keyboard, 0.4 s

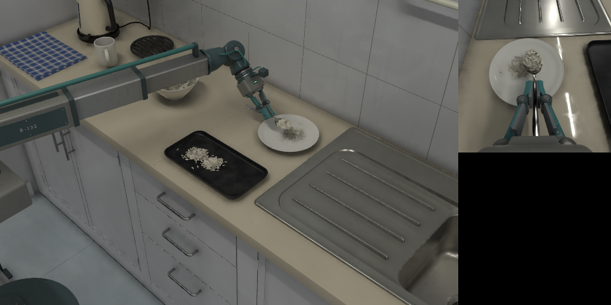R 106 1060 1469, 51 70 -50, -70 0 -71, 5. Base. Camera 1131, -1 64 77, 100 2 0

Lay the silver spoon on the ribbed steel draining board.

> d1 r1 s1 i3 j3 x5
